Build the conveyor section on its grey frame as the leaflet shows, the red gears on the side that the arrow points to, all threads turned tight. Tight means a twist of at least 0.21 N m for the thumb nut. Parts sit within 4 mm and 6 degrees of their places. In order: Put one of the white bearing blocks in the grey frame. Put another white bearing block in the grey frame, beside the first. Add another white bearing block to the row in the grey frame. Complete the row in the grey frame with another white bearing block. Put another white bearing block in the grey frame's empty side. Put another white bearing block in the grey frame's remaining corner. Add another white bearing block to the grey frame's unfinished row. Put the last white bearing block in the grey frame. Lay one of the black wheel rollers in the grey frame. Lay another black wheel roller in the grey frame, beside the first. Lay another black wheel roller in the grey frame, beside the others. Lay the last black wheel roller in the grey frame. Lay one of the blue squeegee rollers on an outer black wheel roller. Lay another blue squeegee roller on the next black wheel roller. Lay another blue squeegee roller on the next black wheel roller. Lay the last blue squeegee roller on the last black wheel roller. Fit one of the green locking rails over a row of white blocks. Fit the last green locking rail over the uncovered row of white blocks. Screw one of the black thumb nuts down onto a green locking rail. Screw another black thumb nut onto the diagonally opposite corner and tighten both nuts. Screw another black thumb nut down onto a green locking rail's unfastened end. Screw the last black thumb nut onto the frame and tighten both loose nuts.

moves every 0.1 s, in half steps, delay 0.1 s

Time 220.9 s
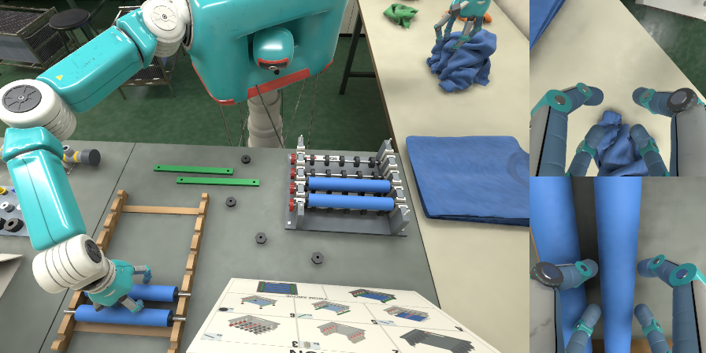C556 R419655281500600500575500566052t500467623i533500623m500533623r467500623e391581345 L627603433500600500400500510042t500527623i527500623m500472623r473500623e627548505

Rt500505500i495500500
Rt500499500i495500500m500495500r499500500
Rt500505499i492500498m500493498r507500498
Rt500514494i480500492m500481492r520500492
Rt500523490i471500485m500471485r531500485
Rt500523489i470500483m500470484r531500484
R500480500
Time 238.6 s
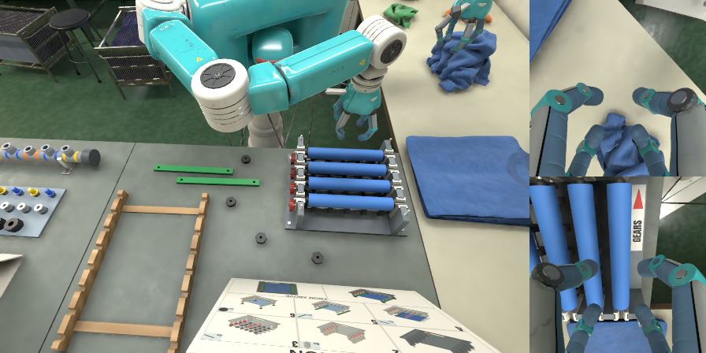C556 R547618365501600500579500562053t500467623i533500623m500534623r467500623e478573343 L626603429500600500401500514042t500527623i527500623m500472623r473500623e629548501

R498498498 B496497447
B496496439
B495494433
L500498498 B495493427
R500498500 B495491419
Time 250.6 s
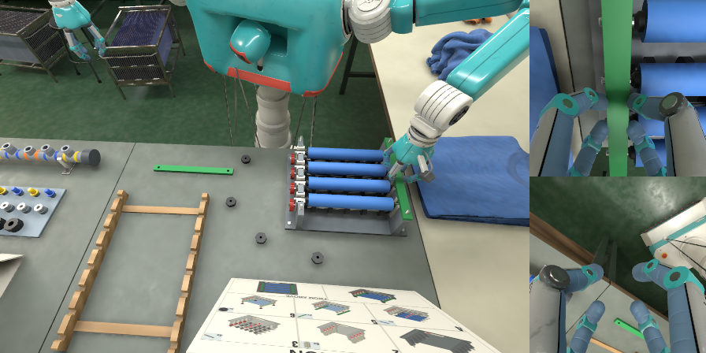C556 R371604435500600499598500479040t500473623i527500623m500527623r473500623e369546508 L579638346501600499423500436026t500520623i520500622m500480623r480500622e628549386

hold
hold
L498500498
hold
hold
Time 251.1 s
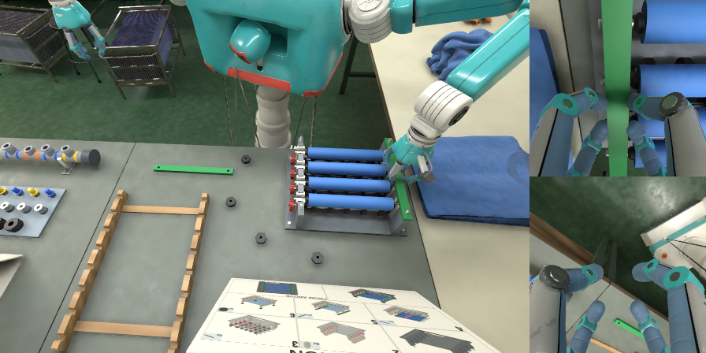C556 R371604435500600499598500479040t500473623i527500623m500527623r473500623e369546508 L579638346501600499423500436026t500520623i520500622m500480623r480500622e628550386

hold
L500498500t500494497i491501496m500509496r509501496
L500496500t500499500i499500500m500501500r501500500
Lt500501500i501500500m500499500r499500500
L500492500t500502500i502500500m500498500r498500500
L500470500t500503500i503500500m500497500r497500500
L496444501t500503500i503500500m500497500r497500500
L471434506500504500500t500503500i503500500m500497500r497500500
L442442513502510500500
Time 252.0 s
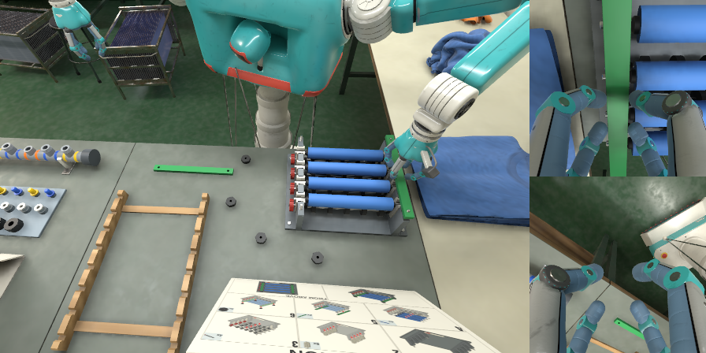C556 R371604435500600500598500479040t500473623i527500623m500527623r473500623e369546507 L578631345500600499423500436034t500524623i524500623m500476623r476500623e628548388

L411472515502522500500i502500500m500498500
L391502518500534500500t500501500
L382516521500540500500r499500500e446544390
L380518523502542500500t500501500m500499500
L382516523500542500500
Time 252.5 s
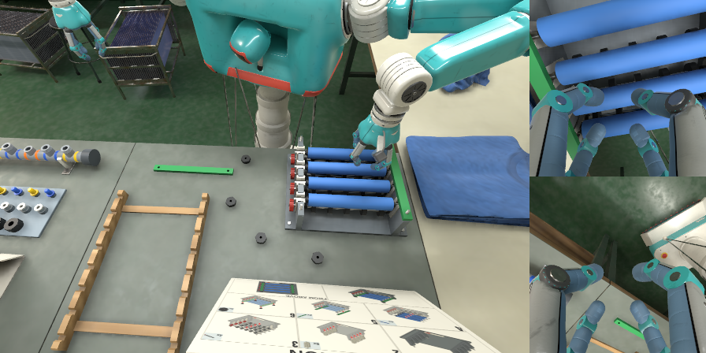C556 R371604435500600499598500479040t500473623i527500623m500527623r473500623e369546508 L554627350500600499410500456039t500526623i526500623m500474623r474500623e621555370

L382520523500542502500
L384520521500542502500
L384518521500542500500e380540426
L384518523500542500500e374530442
L382518523500544500500
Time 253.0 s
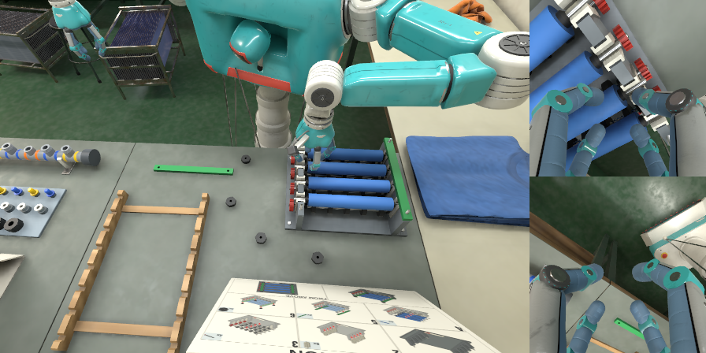C556 R371603435499600499598500479040t500473623i527500623m500527623r473500623e369545508 L522632355500600500400500495040t500527623i526500623m500473623r473500623e592568344

L384518523500542500500
L382516523500542502500
L384518523500542502500
L384518521500542502500
L386518522500542502500
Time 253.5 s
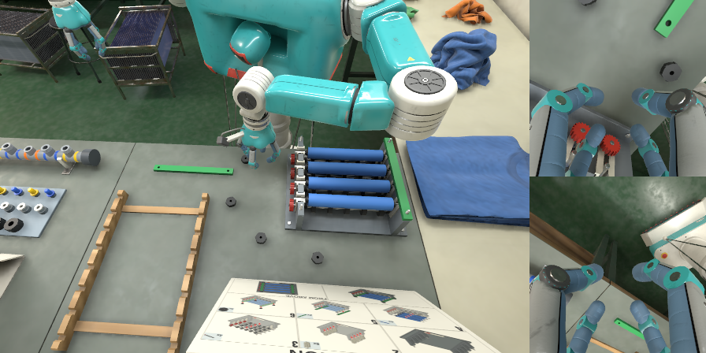C556 R371603435499600499598500479040t500473623i527500623m500527623r473500623e370546508 L489638360501600500406501535040t500527623i526500623m500473623r473500623e556576337

L384518521500542502500
L384518521500542502500
L388518522500540502500
L401516519500534502500
L415512515500524502500
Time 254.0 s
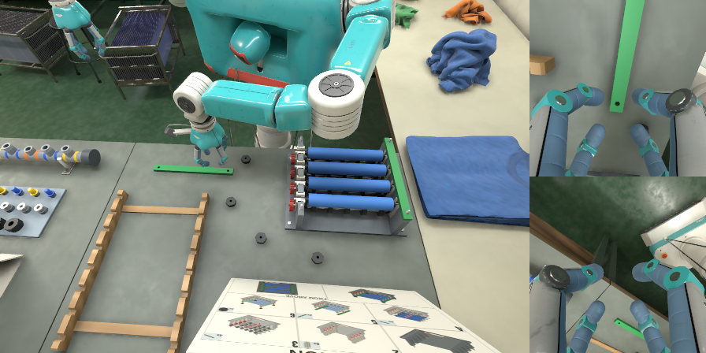C556 R371604435499600500598500479040t500473623i527500623m500527623r473500623e370546508 L457644366501600501427500569040t500527623i526500623m500473623r473500623e525581345

L434508512498514502500
L454506510
L477502507
hold
L500498500500500500500
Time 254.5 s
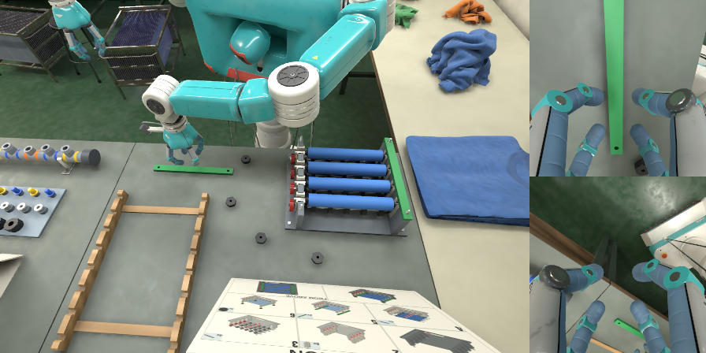C556 R371604435500600500598500479040t500473623i527500623m500527623r473500623e370546508 L441646369500600500436500577040t500527623i526500623m500473623r473500623e511583354

hold
hold
hold
hold
hold
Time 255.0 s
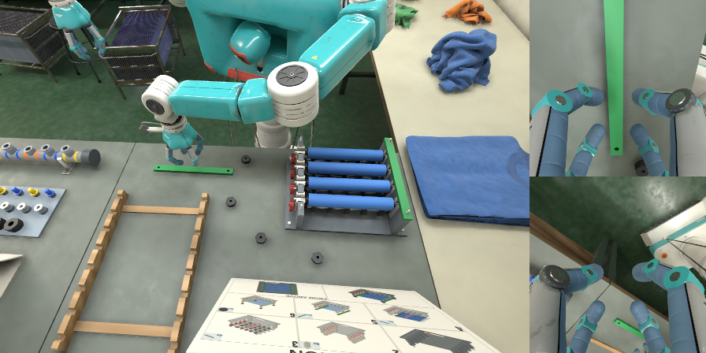C556 R371604435500600500598500479040t500473623i527500623m500527623r473500623e370546508 L441646369500600500437500577040t500527623i526500623m500473623r473500623e511583354

hold
L502496502
hold
hold
hold
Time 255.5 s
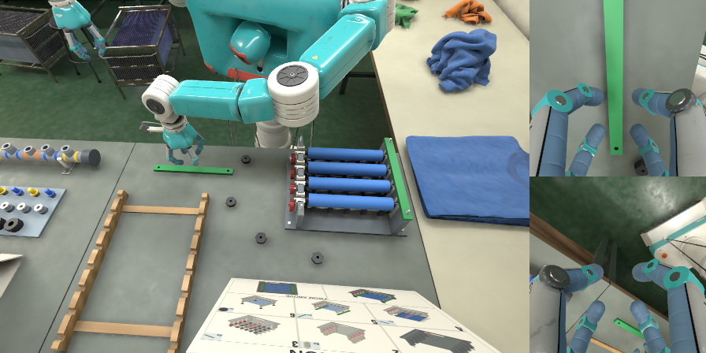C556 R371604435500600500598500479040t500473623i527500623m500527623r473500623e370546508 L441646369500600500436500577040t500527623i526500623m500473623r473500623e511583354

L500516498
L501536494
L501548496500498502500
L502552500
L502540502
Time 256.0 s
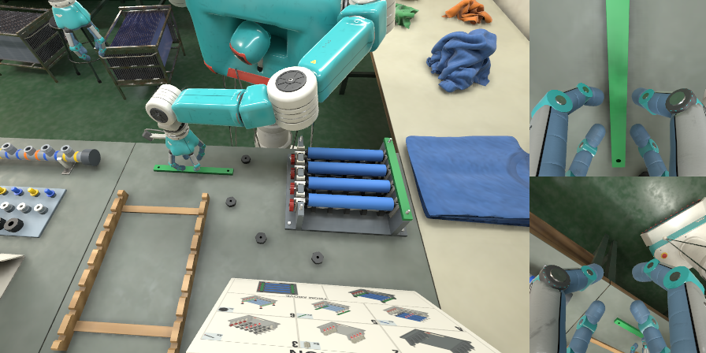C556 R371604435500600500598500479040t500473623i527500623m500527623r473500623e370546508 L441653368500600500436500577040t500527623i526500623m500473623r473500623e511587355

L500524502
L500510500
hold
hold
hold
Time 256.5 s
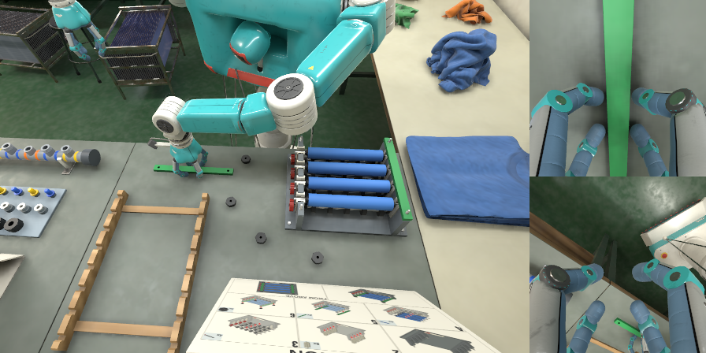C556 R371604435500600500598500479040t500473623i527500623m500527623r473500623e370546508 L441660368500600500436500577040t500527623i526500623m500473623r473500623e511590356

Lt500495500i496500500m500505500r504500500
hold
Lt500495500i496500500m500505500r504500500
Lt500495500i495500500m500505500r504500500
Lt500499500i495500500m500506500r504500500
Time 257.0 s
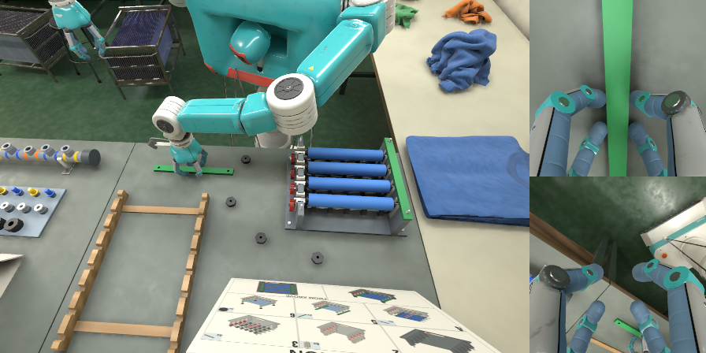C556 R371604435500600500598500479040t500473623i527500623m500527623r473500623e370546508 L441660368500600500436500577032t500522623i523500623m500477623r477500623e511590356

Li501500500m500501500r505500500
Lt500495498i495500498m500506497r505500498
Lt500489495i487500494m500513493r512500494
Lt500485493i480500490m500520489r518500490
Lt500486493i480500490m500520490r518500491
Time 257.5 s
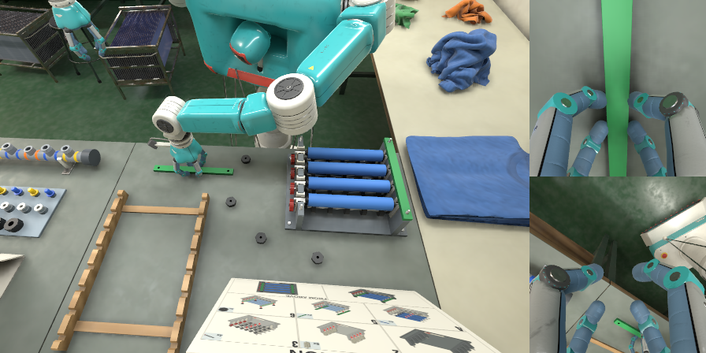C556 R371604435500600500598500479040t500473623i527500623m500527623r473500623e370546508 L441660368500600500436500577028t500521623i521500623m500479623r479500623e511590356

L504484501500502500500
L510458499500504500500t500487494i482500491
L533442492500518500500
L562444486500540500500
L587452479500558500500
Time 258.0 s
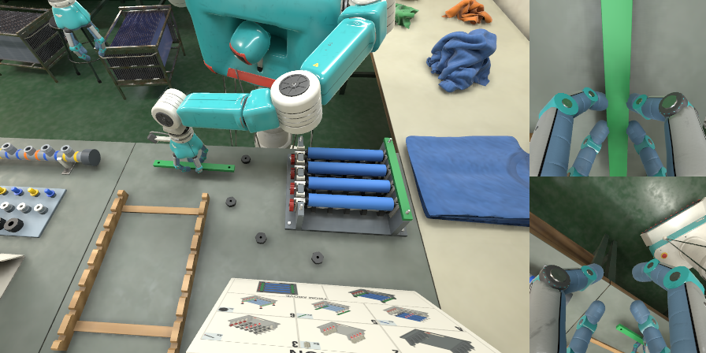C556 R371604435500600499598500479040t500473623i527500623m500527623r473500623e370546508 L445653367500600500441500581026t500519622i520500622m500480622r480500622e514586352

L602456475498568500500
L606462473498572498500
L608464474500574498500
L608464474500572498500
L608464474500572498500
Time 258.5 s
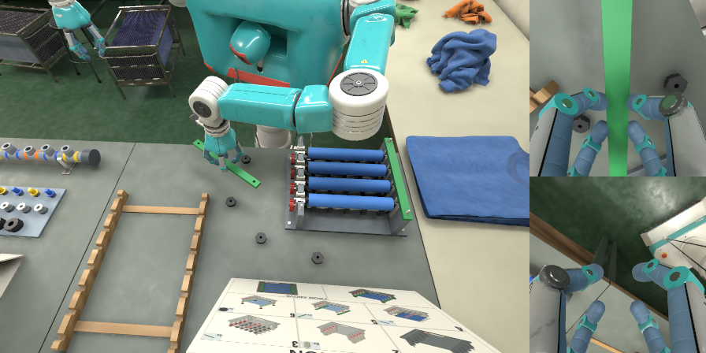C556 R371604435500600500598500479040t500473623i527500623m500527623r473500623e370546508 L472642360500600500499500600026t500519622i520500622m500480622r480500622e539577339

L608464474500572500500
L606464473500572500500
L600466475500566498500
L588470477500558498500
L571476483500542498500e577476516
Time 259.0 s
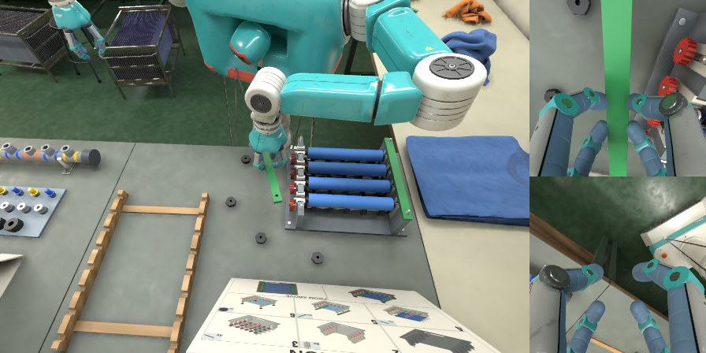C556 R371604435500600500598500479040t500473623i527500623m500527623r473500623e369546508 L501633353500600500561500579026t500519622i520500622m500480622r480500622e570569338

L554482487500524500500e554478517
Re498500498 L533488492500510500500
L515492496
R500496500500500500500
L502500502500500498500
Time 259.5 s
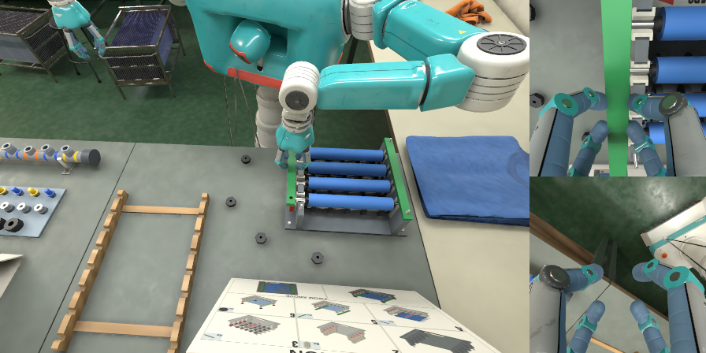C556 R371603435500600499598500479040t500473623i527500623m500527623r473500623e369546508 L513629350500600500577500564026t500519622i520500622m500480622r480500622e584564341

hold
L500496502
hold
hold
hold
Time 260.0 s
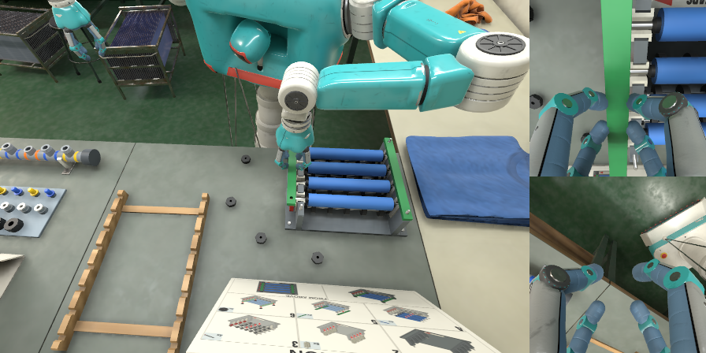C556 R371603435500600500598500479040t500473623i527500623m500527623r473500623e369546507 L513629350501600501577499564026t500519622i520500622m500480622r480500622e583564341

hold
L517500496502500500500
L531504492
L531504494m501518492
L521504497
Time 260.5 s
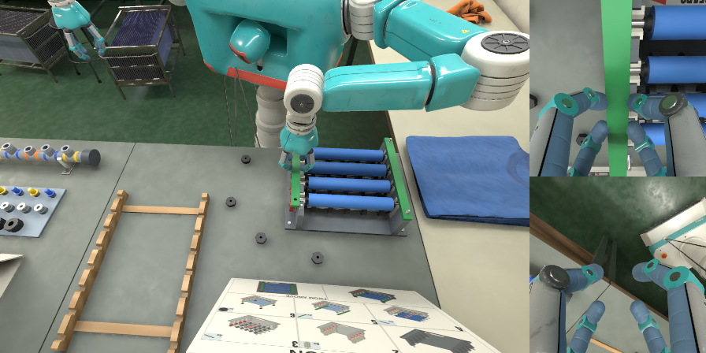C556 R371603435500600500598500479040t500473623i527500623m500527623r473500623e369546507 L517630349501600501577498564026t500519622i520500622m500480622r480500622e587564342

R500498502 L508504499
L502504500
L500504502
L500504502
L502506502
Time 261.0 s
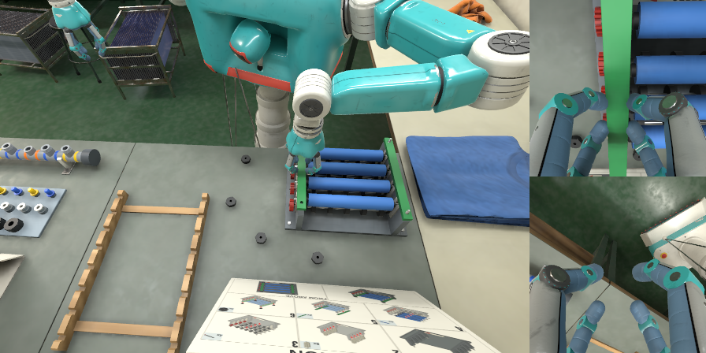C556 R371603435500600500598500479040t500473623i527500623m500527623r473500623e369546507 L519632349501600501577498564026t500519622i520500622m500480623r480500622e589565343

L502508500
L500512500
L500516502
L500518502
L500516500
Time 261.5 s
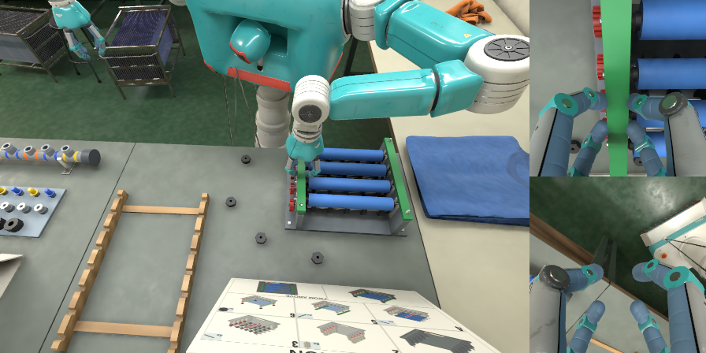C556 R371603435500600500598500479040t500473623i527500623m500527623r473500623e369546507 L519635349501600501577498564026t500519622i520500622m500480623r480500622e589567343

L500508500
hold
hold
Lt500490496i486501494m501514494r513501494
Lt500497498i495500498m500505498r505500498
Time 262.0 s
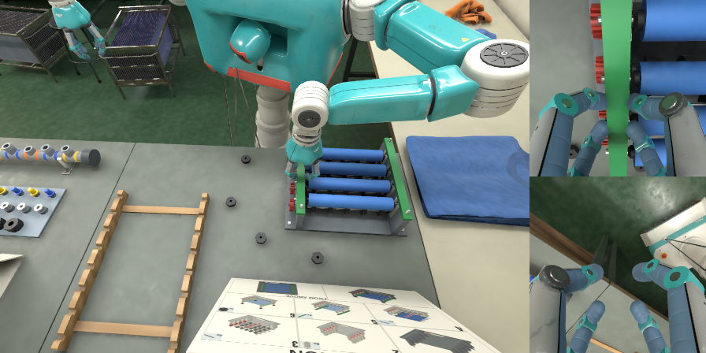C556 R371603435500600500598500479040t500473623i527500623m500527623r473500623e369546507 L519638349501600502577498564026t500519622i520500622m500480623r480500622e589568343

L502496500t500501500i501500500m500499500r499500500
L502492500t500502500i502500500m500498500r498500500
L500476502t500503500i503500500m500497500r497500500
L500454502t500503500i503500500m500497500r497500500
L502438500
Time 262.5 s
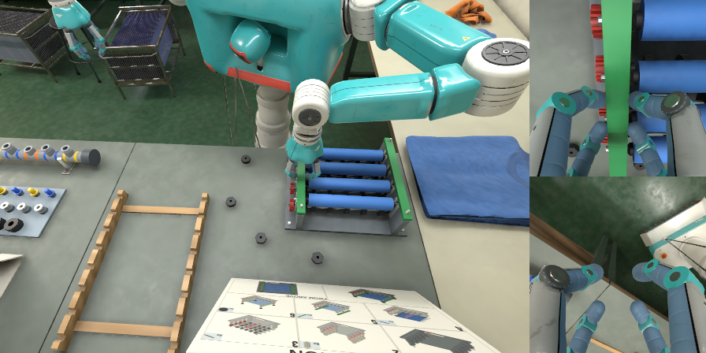C556 R371603435500600500598500479040t500473623i527500623m500527623r473500623e369546507 L519636349501600502577498564031t500522623i523500623m500478623r478500622e589567343

L502430500498500502500m500498500
L500436502t500501500m500498500r499500500
L502446502498500502500t500501500i501500500
L502468502t500502500r499500500
L500488502
